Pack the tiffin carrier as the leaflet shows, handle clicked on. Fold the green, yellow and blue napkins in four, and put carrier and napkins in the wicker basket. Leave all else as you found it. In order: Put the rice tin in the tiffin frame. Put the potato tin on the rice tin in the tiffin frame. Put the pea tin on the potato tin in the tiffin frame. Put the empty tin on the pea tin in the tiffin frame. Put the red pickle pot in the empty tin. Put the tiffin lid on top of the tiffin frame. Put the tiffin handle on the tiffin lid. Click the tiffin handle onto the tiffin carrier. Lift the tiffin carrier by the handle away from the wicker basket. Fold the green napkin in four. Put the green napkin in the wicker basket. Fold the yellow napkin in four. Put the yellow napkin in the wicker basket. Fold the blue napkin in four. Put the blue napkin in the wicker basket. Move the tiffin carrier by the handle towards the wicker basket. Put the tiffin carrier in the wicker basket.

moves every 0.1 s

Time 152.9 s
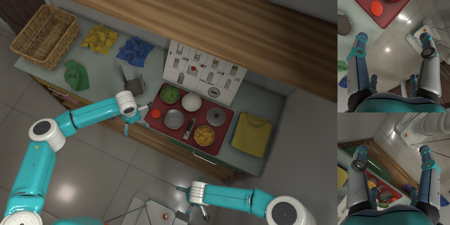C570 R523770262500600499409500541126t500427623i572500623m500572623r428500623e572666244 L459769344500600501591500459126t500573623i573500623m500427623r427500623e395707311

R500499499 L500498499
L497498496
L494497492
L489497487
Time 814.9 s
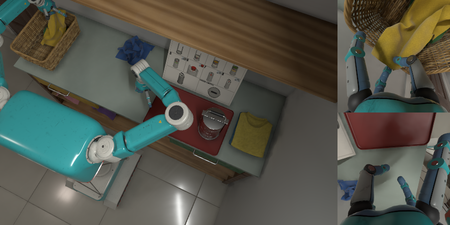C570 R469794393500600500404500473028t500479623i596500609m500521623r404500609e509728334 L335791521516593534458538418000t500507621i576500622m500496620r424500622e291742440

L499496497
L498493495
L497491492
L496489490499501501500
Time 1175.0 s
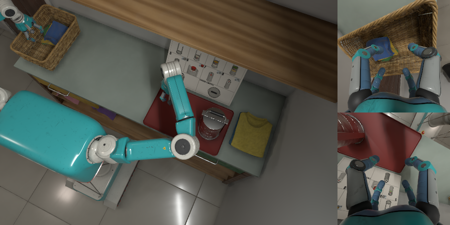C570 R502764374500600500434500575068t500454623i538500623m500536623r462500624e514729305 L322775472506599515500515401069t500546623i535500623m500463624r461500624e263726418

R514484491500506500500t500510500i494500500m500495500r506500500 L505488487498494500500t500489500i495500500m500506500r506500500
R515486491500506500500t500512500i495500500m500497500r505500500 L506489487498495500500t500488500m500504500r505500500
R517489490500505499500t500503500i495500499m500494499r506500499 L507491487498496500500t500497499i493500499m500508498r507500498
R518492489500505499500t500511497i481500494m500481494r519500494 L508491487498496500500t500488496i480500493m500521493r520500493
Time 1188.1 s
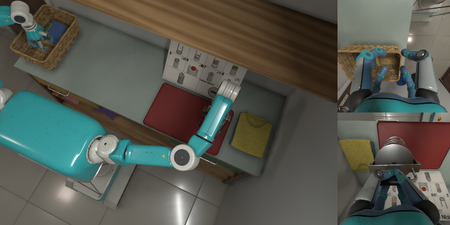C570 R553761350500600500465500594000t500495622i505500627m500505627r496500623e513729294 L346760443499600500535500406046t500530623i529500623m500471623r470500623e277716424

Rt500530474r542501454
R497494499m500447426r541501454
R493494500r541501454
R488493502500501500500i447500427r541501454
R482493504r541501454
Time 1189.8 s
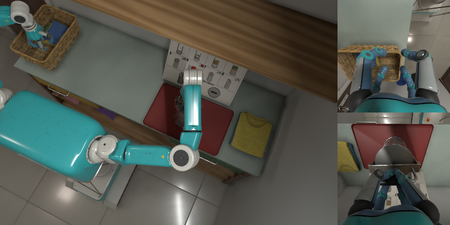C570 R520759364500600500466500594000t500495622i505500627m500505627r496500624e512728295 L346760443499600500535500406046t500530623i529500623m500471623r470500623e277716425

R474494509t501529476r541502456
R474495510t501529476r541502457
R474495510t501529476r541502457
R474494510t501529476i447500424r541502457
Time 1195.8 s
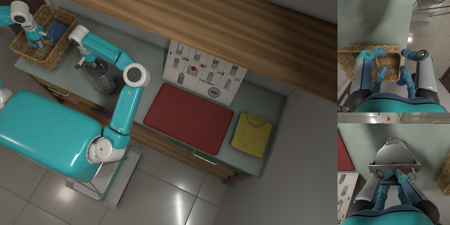C570 R410766416500600500466500594000t500495623i504500627m500505627r495500624e468720373 L346760443499600500535500406046t500530623i529500623m500471623r470500623e277716424

Rr539502461
Rr539502461
Rt501528477i448500420r539502461
R499496498t501528477r539502461
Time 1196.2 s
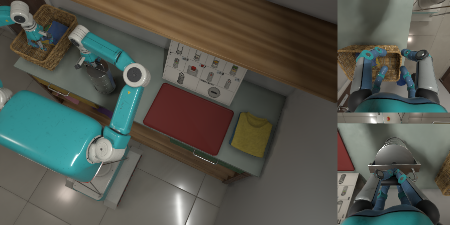C570 R410766416500600500466500594000t500495623i504500627m500505627r495500624e468720373 L346760443499600500535500406046t500530623i529500623m500471623r470500623e277716424

R499498498r539502461
R499499499r539502461
R500500499r539502461
R500500499r539502461
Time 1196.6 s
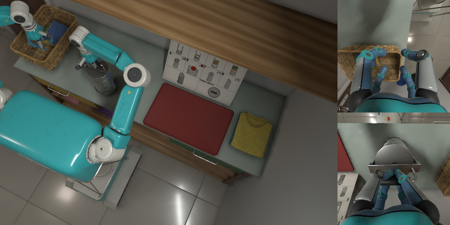C570 R410768416500600500466500594000t500495623i504500627m500505627r495500624e468721374 L346760443499600500535500406046t500530623i529500623m500471623r470500623e277716424

R499500498r539502461
R499500498500499499500r539502461
R499500499r539502461
R499499499r539502461
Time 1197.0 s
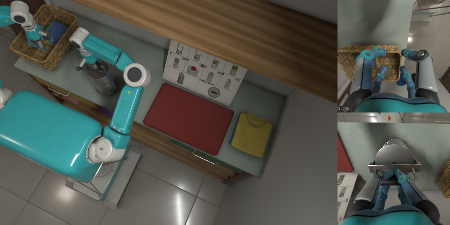C570 R410770416501600500465500594000t500495623i504500627m500505627r495500624e468722374 L346760443499600500535500406046t500530623i529500623m500471623r470500623e277716424

R500499499r539502461
R500500498r539502461
R499500498r540502461
R499499499r540502461
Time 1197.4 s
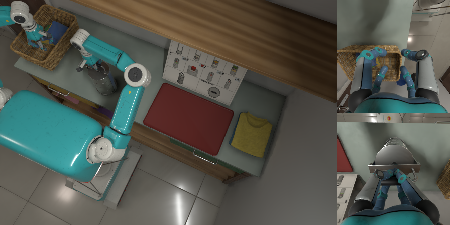C570 R410772416501600500465500594000t500495623i504500627m500505627r496500624e469723375 L346760443499600500535500406046t500530623i529500623m500471623r470500623e277716424

R499499499r539502461
R500500499r539502461
R501501498r540502461
R501501498r540502461
Rr540502461
Rr540502460
Rr540502460
Rr540502460
R501505498t500521486i451501448m500451448r531502475
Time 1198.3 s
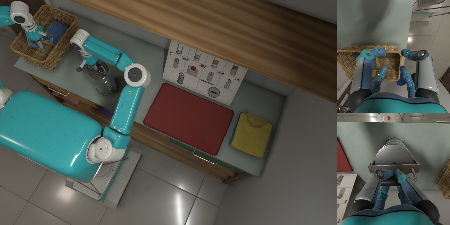C570 R409772416500600500465500594000t500495623i504500627m500505627r496500624e469724375 L346760443499600500535500406046t500530623i529500623m500471623r470500623e277716425

Rt500506497i478501488m500477487r511501495
R501504498t500499500i501500498m500501498r499500500
Rt500498500i503500498m500503498r498500500
Rt500497499i503500497m500503497r497500499
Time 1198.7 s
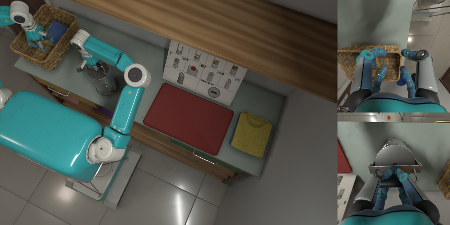C570 R410773416500600500465500594003t500492624i507500627m500508627r493500625e469724375 L346760443499600500535500406046t500530623i529500623m500471623r470500623e277716425

Rt500497499i504500498m500504498r496500499
Rt500489500i512500498m500511498r489500499
Rt500481500i519500498m500518498r481500499
Rt500481500i520500499m500519499r480500499
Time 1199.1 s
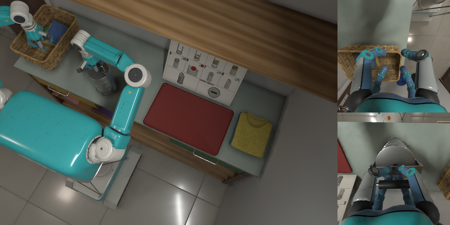C570 R410774416500600500465500594021t500482624i516500624m500516624r485500624e469724375 L346760443499600500535500406046t500530623i529500623m500471623r470500623e277716424

Rt500488499
Ri508500500r492500500
Rt500499500
hold
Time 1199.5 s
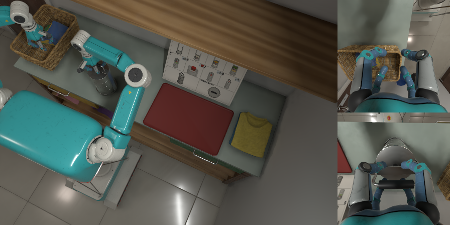C570 R410774416500600500465500594046t500470623i530500623m500530624r470500623e469724375 L346760442499600500535500406046t500530623i529500623m500471623r470500623e277716424

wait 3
R500499500
hold
hold
R499498500
R500494500 L501498498
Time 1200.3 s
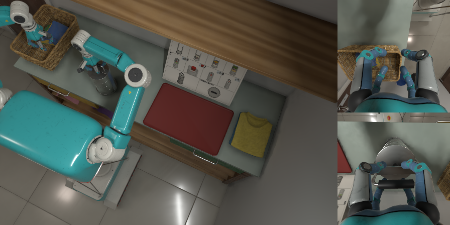C570 R410774416500600500465500594046t500470623i530500623m500530624r470500623e469724375 L346760442499600500535500406046t500530623i529500623m500471623r470500623e277716424

R500490501 L502497498
R500485501 L503496498500500499500
R499481501 L504495498
R499477500 L505495497
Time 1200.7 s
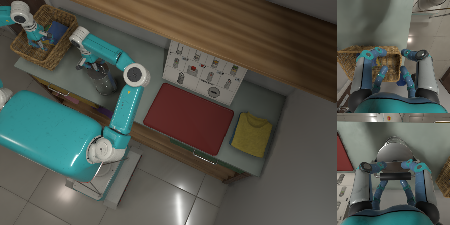C570 R410768417500600500465500594046t500470623i530500623m500530624r470500623e468722374 L348759442500600500535500406046t500530623i529500623m500471623r470500623e278715425

R500476499 L505495497e505495500
R504478497 L507495497e506494500
R507482495 L509496496
R513489491 L513497494
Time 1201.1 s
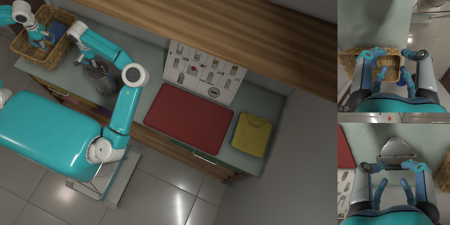C570 R411759416500600500465500594046t500470623i530500623m500530624r470500623e468718373 L351758441500600500535500406046t500530623i529500623m500471623r470500623e281713425

R518495488e518495489 L516497493
R520497487 L518497493
R520497487 L518498493
R520497487 L517498493
